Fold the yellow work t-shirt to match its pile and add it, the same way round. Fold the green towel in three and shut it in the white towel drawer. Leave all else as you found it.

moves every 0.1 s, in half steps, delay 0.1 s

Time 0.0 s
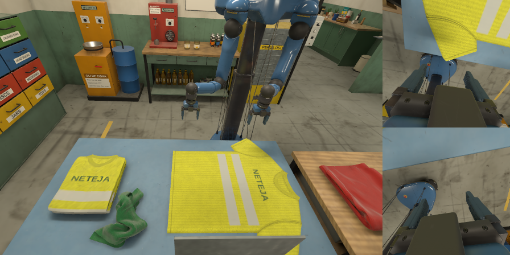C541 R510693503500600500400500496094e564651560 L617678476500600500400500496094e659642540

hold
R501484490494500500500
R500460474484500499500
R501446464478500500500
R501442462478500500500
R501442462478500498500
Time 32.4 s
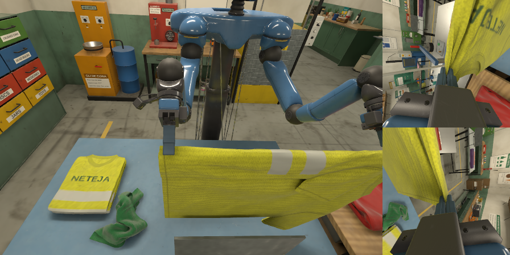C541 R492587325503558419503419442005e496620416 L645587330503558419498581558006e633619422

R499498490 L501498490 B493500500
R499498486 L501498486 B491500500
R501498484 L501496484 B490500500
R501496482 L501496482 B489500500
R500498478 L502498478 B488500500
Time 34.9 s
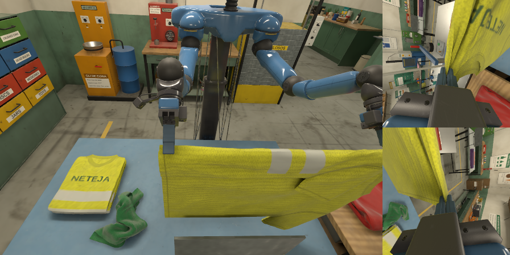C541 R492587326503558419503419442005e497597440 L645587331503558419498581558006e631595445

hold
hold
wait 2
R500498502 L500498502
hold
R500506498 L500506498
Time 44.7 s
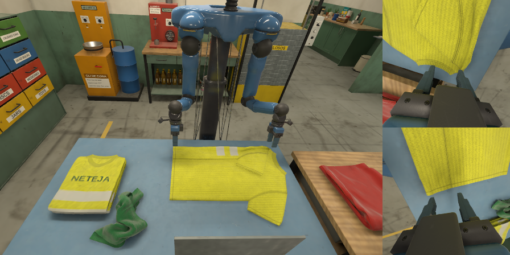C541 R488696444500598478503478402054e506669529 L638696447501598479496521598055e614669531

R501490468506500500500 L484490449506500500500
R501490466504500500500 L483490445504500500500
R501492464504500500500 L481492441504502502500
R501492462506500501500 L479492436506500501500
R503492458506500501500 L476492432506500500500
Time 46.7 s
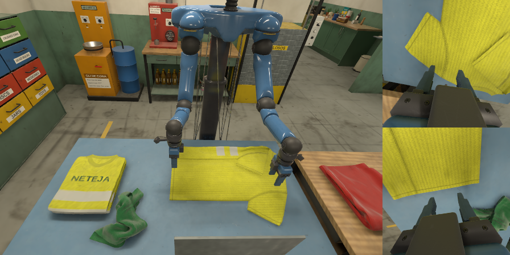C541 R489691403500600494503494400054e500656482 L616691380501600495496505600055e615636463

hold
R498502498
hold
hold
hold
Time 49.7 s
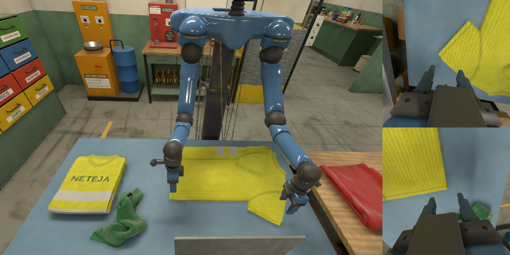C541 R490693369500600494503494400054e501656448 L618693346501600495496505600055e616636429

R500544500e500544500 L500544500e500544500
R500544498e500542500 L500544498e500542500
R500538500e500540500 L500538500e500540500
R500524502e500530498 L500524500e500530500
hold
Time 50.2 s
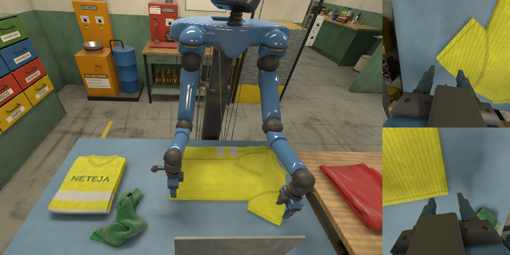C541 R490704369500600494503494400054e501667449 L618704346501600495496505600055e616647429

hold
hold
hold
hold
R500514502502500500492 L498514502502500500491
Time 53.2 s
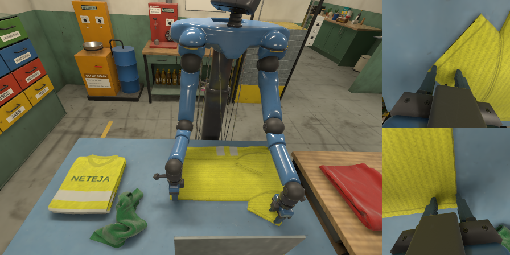C541 R491721374500600500504500400046e501671453 L615722347500600500496500600046e615643425

hold
R500502500 L500504500
R500504500
R500504500500500502490 L500504502502500500490
R500504502500500502490 L498504504502500500490
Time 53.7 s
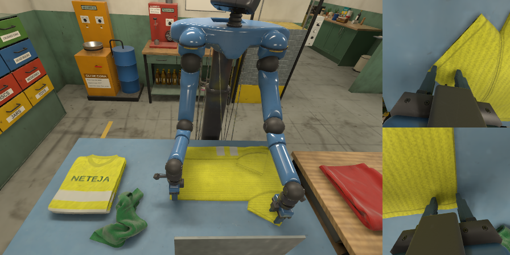C541 R491722374500600500504500400046e501671453 L615722347500600500496500600046e615642425

R500504506500500500490 L499504506500500500490
R501504508 L501504508500500500490
R499504508 L501504510500500500490
R499506506500500500490 L499506510
R501506508500500500490 L499506508502500500490
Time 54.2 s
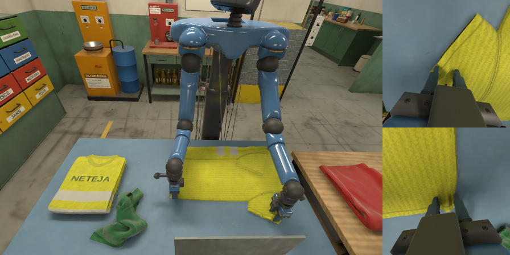C541 R491722375500600500504500400036e502671454 L615722349500600499496501600036e615645427

R501506508500500500490 L499506508
R501506508500500500490 L501506510
R500506506500500500490 L501508510
R500506506500500500490 L501508508
R499506506500500498492 L499508508500500500490
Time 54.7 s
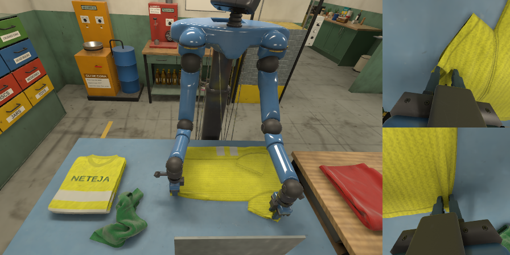C541 R491722377500600500504500400016e502672455 L615722350500600500496500600026e615648429

R499506506502500498494 L499506508502500500490
R500506506 L499508510502500500492
R500506506500500500500 L501508508502500500492
hold
L500508504502500500495
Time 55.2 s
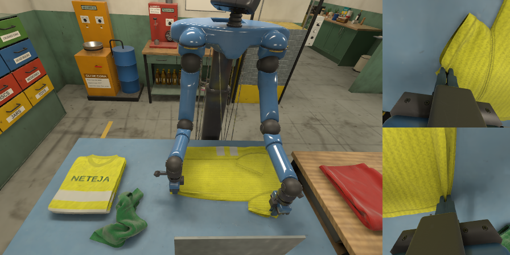C541 R491722378500600500504500400004e502673457 L615722352500600500496500600007e615650431

R500508502
hold
hold
hold
R500502502 L500494504500500500500
R498496502500500500500 L500480506498500500500
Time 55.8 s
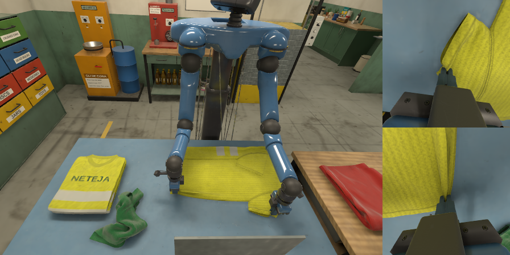C541 R491722378500600500504500400004e502673457 L615722352500600500496500600003e615650431

R498492504 L501470508
R498488504498500500500 L501466512498500500500
R500488504 L501466514
R500488506498500500500 L501468514498500500500
R500488504 L499470514
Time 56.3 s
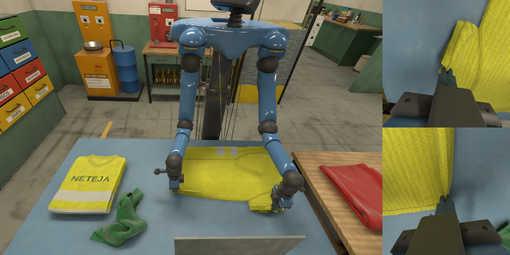C541 R491720379500600499504499400004e502673458 L615714355500600498496502600003e615655436

R498490504 L499472518498500500500
R499490506498500500500 L499470518
R499490506 L500470520498500500500
R499490506496500500500 L500472520494500500500
R500490506494500500500 L502474522490500501500
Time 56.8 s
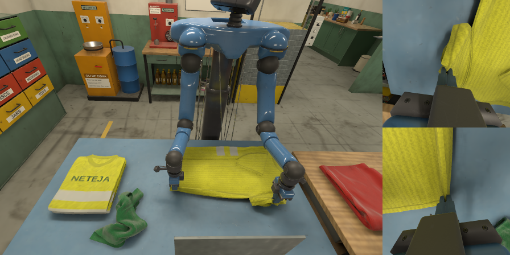C541 R491717380500600497504497400004e502674460 L615705360500600495496505600003e615660441

R501490508492500499500 L502472524490500499500
R499490508492500499500 L500472528490500499500
R499490510492500501500 L499474532488500499500
R499490510492500501500 L499474534488500501500
R499492512492500501500 L499474538490500501500
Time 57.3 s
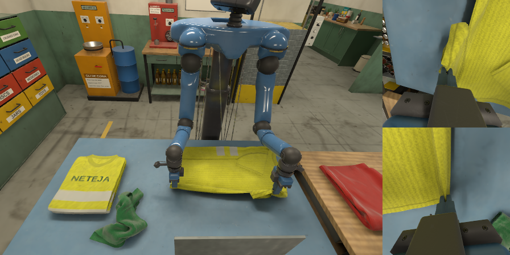C541 R490714383500599489504489401004e502676465 L615698367500599484497516599003e615667451

R499490512492500499500 L499476540490500499500
R499492514492500499500 L500476544490500499500
R499492514492502501500 L500474546490500499500
R499492514494502500500 L500476548490500501500
R499490516494500499500 L500476550490500501500
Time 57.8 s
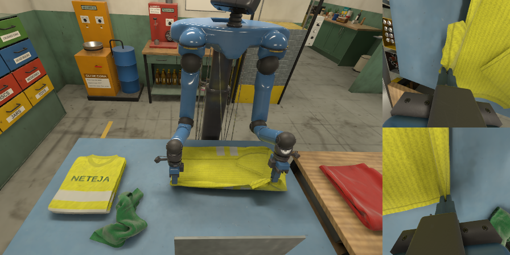C541 R490712386500598482503482402004e503678472 L615691379501596474497526596003e615674463

R499492518492500499500 L500476552490500499500
R499492516492500501500 L498480550490500499500
L499488532
R500498502
hold
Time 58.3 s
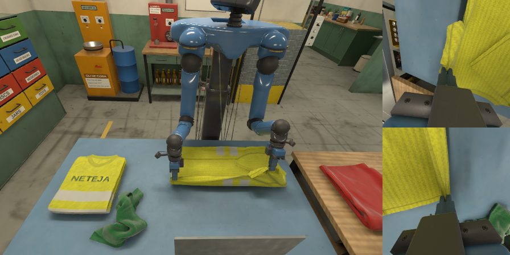C541 R490710390501597476503476403004e504680478 L615686391501594466497534594003e615678475

hold
hold
hold
L500498502
L500498502
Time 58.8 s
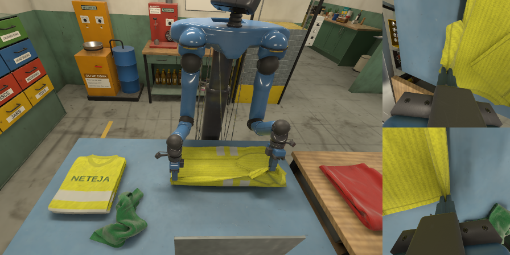C541 R490710390501597477503477403004e504680477 L615686391501594467497533594003e615678475

hold
hold
hold
hold
R499500508496500500500 L500504522494500500500
R499502514494500500500 L497512542490500501500
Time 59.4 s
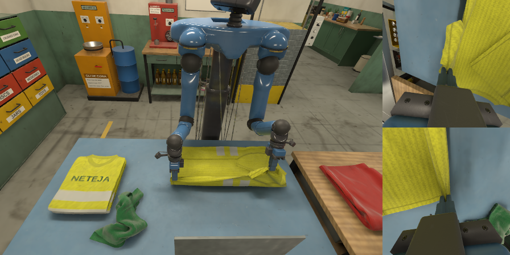C541 R490710390501597477503477403004e504680477 L615686391501594467497533594003e615678475

R499504516492500499500 L498516550490498499500
R499502516492500499500 L498514548490500499500
R499504514494500500500 L498516544490500499500
R499504512494500500500 L497518542490500501500
R499504512494500499500 L497520540490500501500
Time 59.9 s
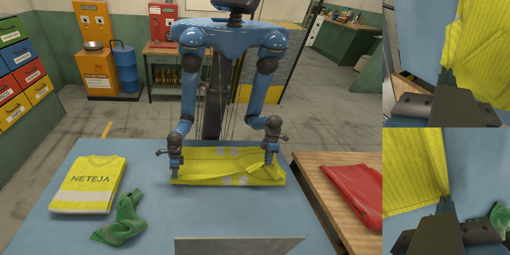C541 R490711394501596471503471405004e505681485 L614690403502591458497542591003e615681494

R499504512492500499500 L497520540490500499500
R499504512492500501500 L497520542490500499500
R501504514494500500500 L499520540490500501500
R501504512494500500500 L499522538490500501500
R499506510492500501500 L499522536490500499500
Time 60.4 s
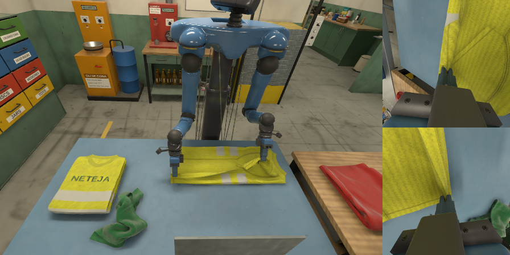C541 R490712397501593464503464407004e506681492 L614695415502586450497550586003e616680516

R499506510492500499500 L497522534490500499500
R499506512494500499500 L497522534490500499500
R499506510494500500500 L499524534492500499500
R501506510494500500500 L499526532494500500500
R501506510494500500500 L499526532494500500500
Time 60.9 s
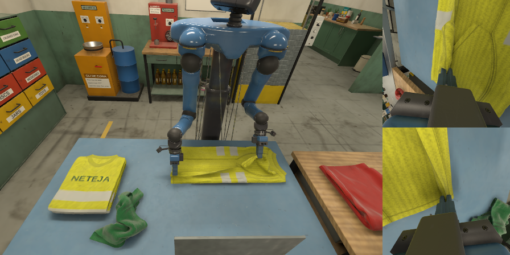C541 R490714400502591458503458409004e508681500 L613703425502581442497558581003e618673538

R501508510494500500500 L499528532494500500500
R501508508494500499500 L498530530496500500500
R499508508494500499500 L496530528496500500500
R499508508496500500500 L496530528496500500500
R501508508496500500500 L498530528496500498500
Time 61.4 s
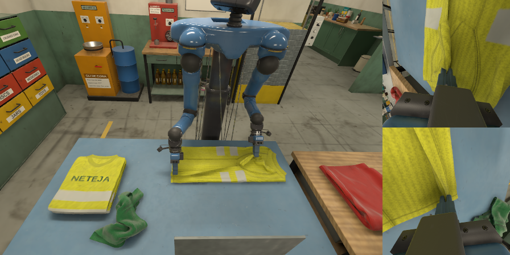C541 R490716402502588453503453412004e510681505 L612710433502579438497562579003e621667548

R501510508494500500500 L498532526494500499500
R501510508494500500500 L498530522
L499518514498500500500
hold
hold
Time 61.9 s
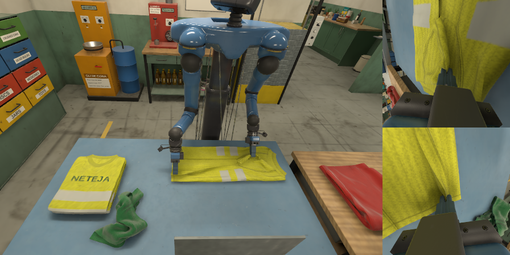C541 R490719404502586450503450414004e511680509 L612718439502576436497564576003e626662554

hold
hold
L500500500
L500500498
hold
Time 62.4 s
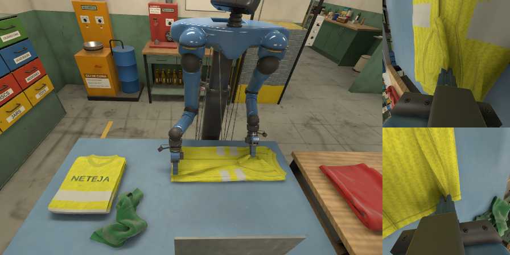C541 R490719404502587450503450414004e511680509 L612718439503577436497564576003e626662554

hold
hold
hold
R500500500500500500524 L500500500500500500525
hold
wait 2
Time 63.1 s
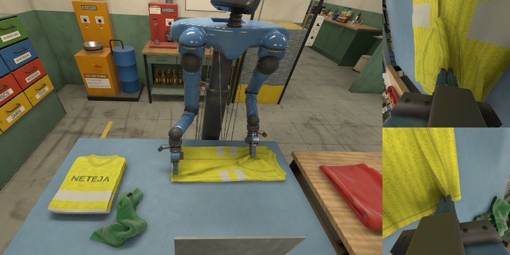C541 R490719404502587450503450414004e511680509 L612718439503577436497564577014e626663554

hold
L500500502
hold
hold
R500498502
L500500502
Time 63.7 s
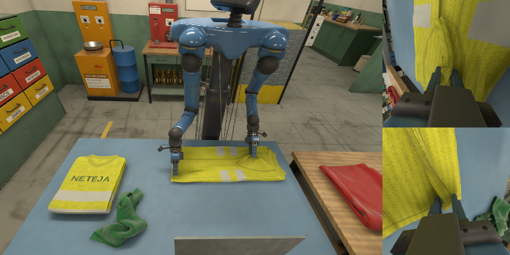C541 R490719404502587450503450414028e511680509 L612718439503576436497564576028e626662554

R500498502 L500498504
R500498504 L500496504
R500498506504498500500 L500496504504500500500
R499498508510498499500 L500496506510500501500
R499498510514500501500 L501494510514500501500
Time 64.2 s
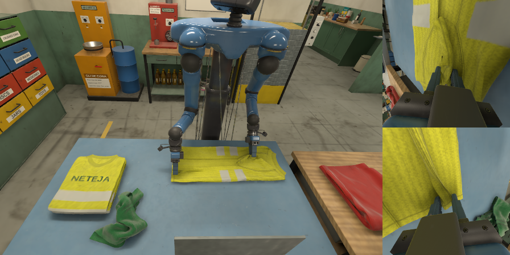C541 R490718406502588452504452412028e511680510 L612717440503578438497563578028e626662555

R499496514516500501500 L499494516516500501500
R499494518516500501500 L498492520516500501500
R500492522516500501500 L500490522516500501500
R500492524516500501500 L500488526516500501500
R500490526516500501500 L498486528516500501500
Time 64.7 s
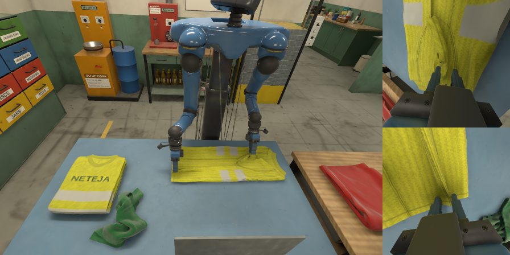C541 R490717411502594467504467406028e510681505 L612714446502587451496549587028e624663553

R500492520512500501500 L498490522512500501500
R499496508506500500500 L499496510
R500498502
hold
hold
hold
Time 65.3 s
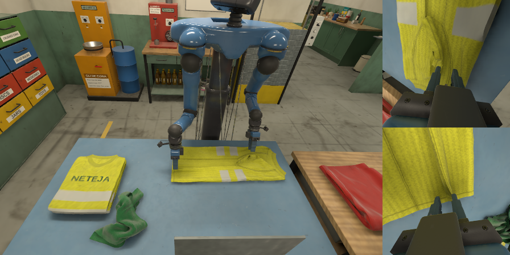C541 R490715414501596472504472404028e510681504 L611713449501590456496544590028e624663553

R500494500e500494500 L500492500e502494500
R500480500e500480500 L500478500e502480500
R500464500e500466498 L500464500e500466500
R500452500e500460496 L500454500e500460500
R500450500e500460496 L500452500e500460498
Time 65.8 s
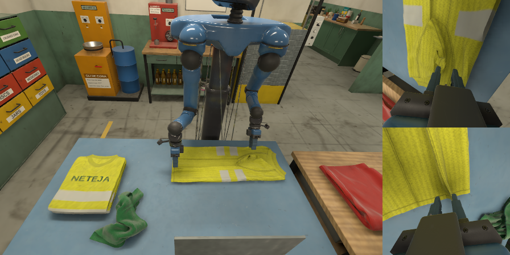C541 R490709414502596472504472404028e510677504 L611707449501590456496544590028e624659553

R500456500e500460498 L500456500e500460500
R500460500e500460500 L500458500e500460500
R500462500e500460500 L500460500e500460500
R500462500e500460500 L500462500e500460500
R500464500e500460502 L500464500e500460500
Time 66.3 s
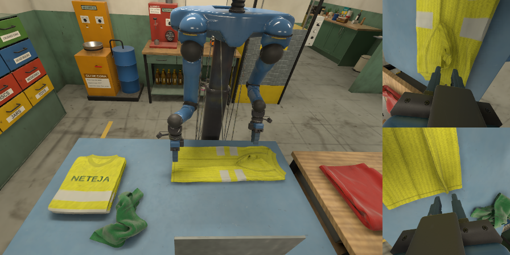C541 R490697414502596472504472404028e509666503 L611695449501590456496544590028e624648553

R500474500e500462504 L500474500e500462500
Re500478504 Le502478500
hold
hold
hold
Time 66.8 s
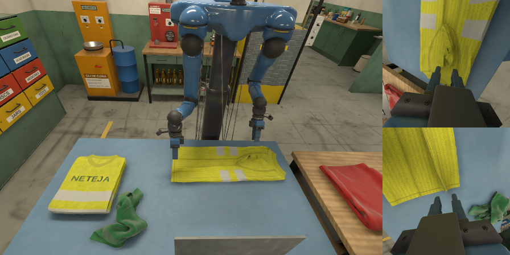C541 R490693414502596472504472404028e510658504 L611691449501590456496544590028e624641553

hold
R517500489502488504518 L477502492504488504518
R536502475504476506500 L454504484509476507500
R542504468506472505500 L446506478511472509500
R542504468506472505500 L446508478513472509500
R542504470507472507500 L444508479511472509500
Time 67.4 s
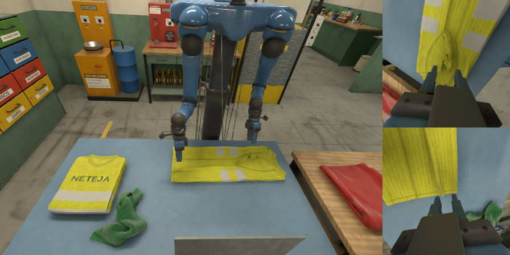C541 R496694409502597475519475405033e508659499 L603692446503592461481539590046e633647542

R540504473505472508500 L444506481511472509500
R540504473504472506500 L444506483511472509500
R540504473506472505500 L444506483511472509500
R540502471506472505500 L444506481511474511500
R540504471506470505500 L444506479511474511500
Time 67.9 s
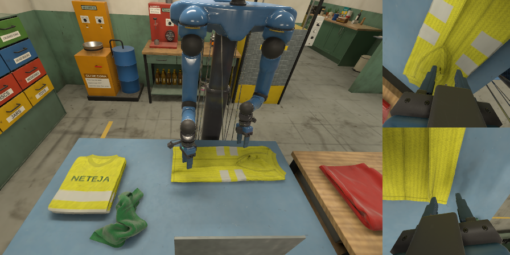C541 R507695401501598482545483412046e507659489 L588694440505596472454527585046e630655521

R540504471504470506500 L444506481511472509500
R540502471504472506500 L444506481511472509500
R540502473506472505500 L444506481511472509500
R540504473506472505500 L444506481511472509500
R540504471504472506500 L444506481509474511500
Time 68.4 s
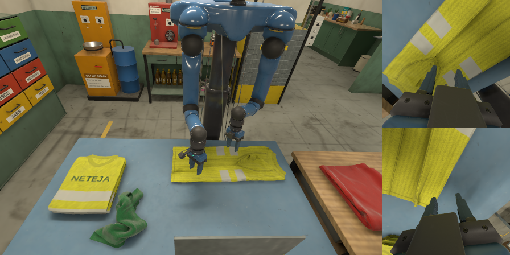C541 R518696393500599488569491428046e509657477 L572696435502598483431514571046e619659505

R542504470504472506500 L444506481509474511500
R542502470504472506500 L444506481511472509500
R536502473504474506500 L448504482511474509500
R521502484504484504500 L467502491506484505500
hold
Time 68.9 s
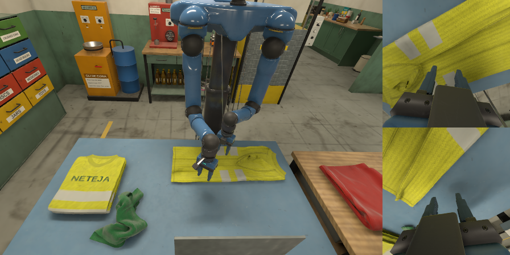C541 R530698385496600492586500450046e514653465 L556698429496600493414500550046e608658492

hold
hold
R500498502 L500498500
hold
B499497502
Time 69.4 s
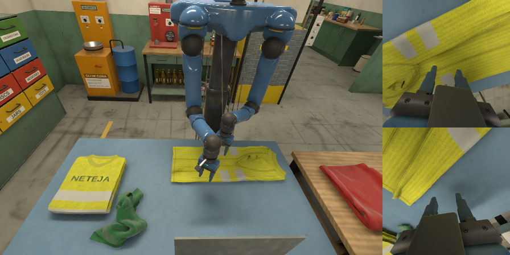C541 R530697385496600493587500450046e514653465 L556698429496600493413500550046e608658492

B497493505
B495488509
B493483512
B491478516
B489474519
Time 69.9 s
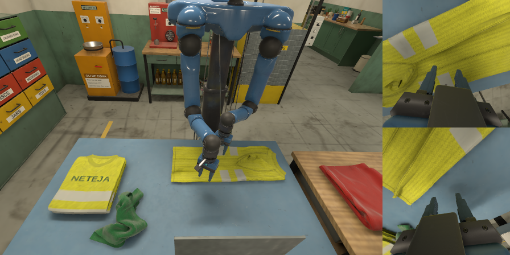C541 R529697386496600493588500452046e511653466 L553698430496600493412500548046e604658495

R498500500 B488470522
B487466525
B486463528
B485460530
B484457531
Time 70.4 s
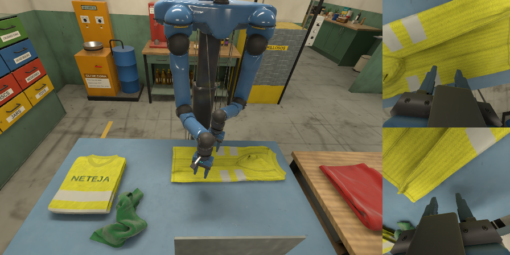C541 R523698389497600492592500461046e498653468 L543698436497600492408500539046e588658505

B483455533
B483454535
B482452536
B482451536
B481451536
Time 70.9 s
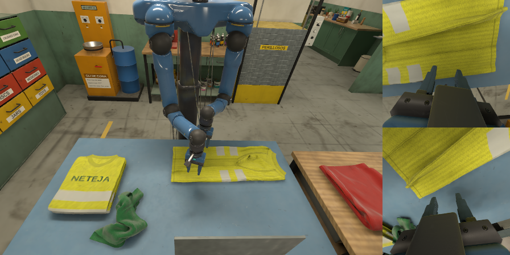C541 R514697393498600492596500473046e479653467 L528698442498600492404500527046e564658516

B482451536
B482451536
B483453535
B483455533
B483457531
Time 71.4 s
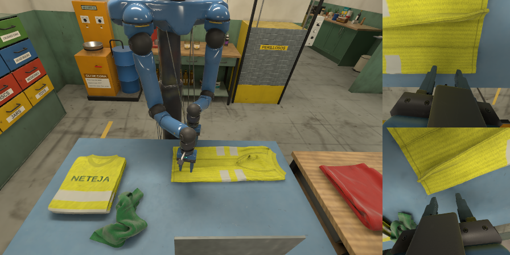C541 R504697396499600492599500487046e459653465 L511697446499600492401500513046e536658525

B484460530
B486463528
B488467525
B489470522
B490474519
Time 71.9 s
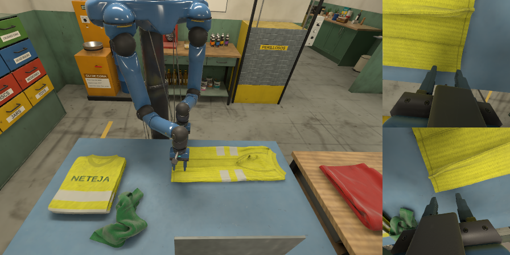C541 R495697397500600492600500498046e443653460 L496697448500600492400500502046e513658529

B491478516
B493484512
B495488509
B497493506
hold
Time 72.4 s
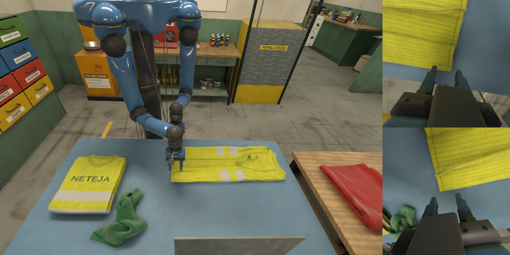C541 R491697397501600492600500504046e435653457 L489697448501600492400500496046e500658530

hold
hold
hold
hold
R498502500 L498502500
